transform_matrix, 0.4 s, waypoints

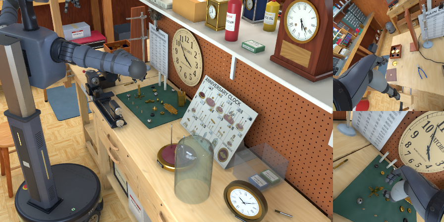R 456 -346 129, 4 -2 -100, 90 -43 5, 23, tips 15 28 124, 23 66 126, 6 66 125, -10 40 66, -22 39 60. L 541 175 456, 0 0 -100, -100 0 0, 96, tips 15 12 123, 21 -106 124, 4 -106 125, -13 -107 122, -28 -104 102. Base. Camera -1114 -1381 1111, 74 40 -54, 48 -88 0
right matrix: 0.433 0.901 0.041 0.456 0.901 -0.432 -0.024 -0.346 -0.004 0.047 -0.999 0.129; gripper: 0.023; thumb: 0.015 0.028 0.124; index: 0.023 0.066 0.126; middle: 0.006 0.066 0.125; ring: -0.010 0.040 0.066; little: -0.022 0.039 0.060
left matrix: 0.000 -1.000 0.000 0.541 -1.000 0.000 0.000 0.175 0.000 0.000 -1.000 0.456; gripper: 0.096; thumb: 0.015 0.012 0.123; index: 0.021 -0.106 0.124; middle: 0.004 -0.106 0.125; ring: -0.013 -0.107 0.122; little: -0.028 -0.104 0.102
base: 0.000 0.000 0.000

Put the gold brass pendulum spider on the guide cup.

right matrix: 0.432 0.901 0.042 0.456 0.902 -0.431 -0.023 -0.346 -0.002 0.048 -0.999 0.083; index: 0.023 0.066 0.125; ring: -0.010 0.040 0.067; little: -0.021 0.040 0.060
